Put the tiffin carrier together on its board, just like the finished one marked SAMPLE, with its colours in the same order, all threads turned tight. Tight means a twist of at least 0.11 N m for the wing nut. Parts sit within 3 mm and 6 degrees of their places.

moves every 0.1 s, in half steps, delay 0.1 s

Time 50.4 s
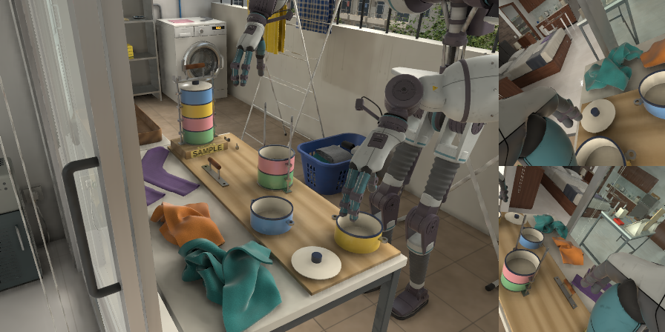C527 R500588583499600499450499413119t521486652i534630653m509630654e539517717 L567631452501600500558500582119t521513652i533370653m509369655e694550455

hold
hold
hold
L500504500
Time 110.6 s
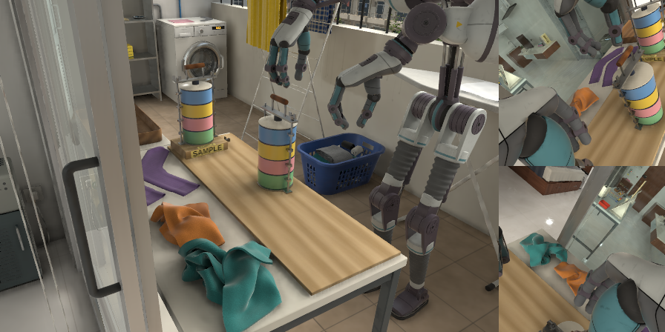C527 R525570515506600506426508434040t521527653i534588655m509587654e528504643 L562591478501600500600499501020t521462653i533422654m509422654e698531451

R462528573495464508500e490524601
R464530571493462509500e496526601
R466532571495462510500e502526598
R466534571495462510500e506526596
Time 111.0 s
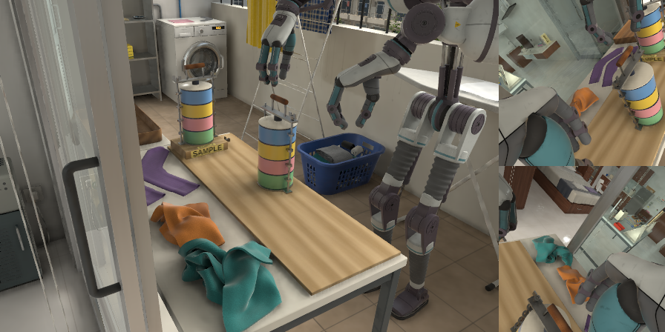C527 R516575529497600502446501416044t521526653i534590655m509590654e526507663 L561591479501600500600499501020t521462653i533422654m509422654e698532451

R466534571495464508500e510526594
R464536573495464508500e511524589
R464534571495462508500e515522585
R462534571495462508500e517520579
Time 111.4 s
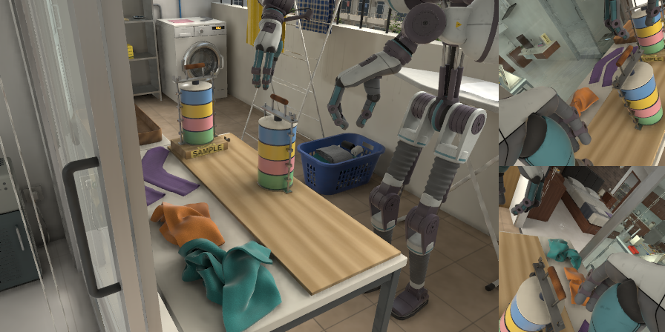C527 R509581544489599497470494405044t521526653i534590655m509590654e527512682 L561591478501600500600499501020t521462653i533422654m509422654e698532451

R464532571495464508500e520520573
R464536571495464508500e520524569
R464534571495462508500e521528562
R462536573495462508500e521534556
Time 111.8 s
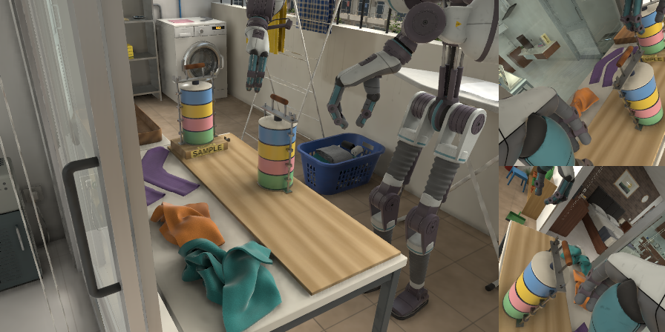C527 R501588559484598490498489401044t521526653i534590655m509591654e531517697 L561590478500600500600500501020t521462653i533422654m509422654e698532451

R462532571495462508500e522538552
R464534571495462508500e522542544
R464536571495462508500e519544539
R462536571495462508500e519542531
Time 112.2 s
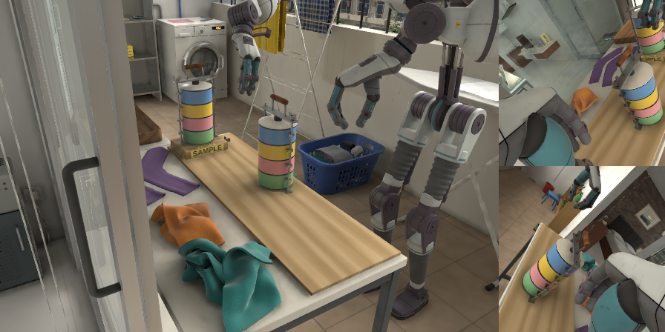C527 R493595573481596481526486404044t521526653i534590655m509591654e535525709 L561590479501600500600499501020t521462653i533422654m509422654e698532451

R464542573497462510500e516540523
R464546569495464510500e513536515
R467570563497466508500e508542503
R470590555498472506500e503546494
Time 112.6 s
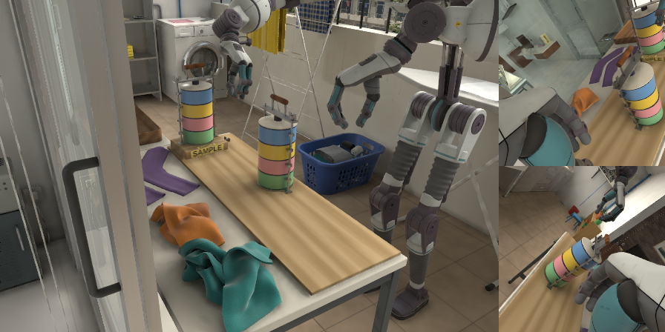C527 R485604588480594472551485415044t521526653i534590655m509591654e539533714 L561590479501600500600499501020t521462653i533422654m509422654e698531451

R479602536498480506500e501548486
R488610521498488504500e500548480
R497612508e500548474
R500604504
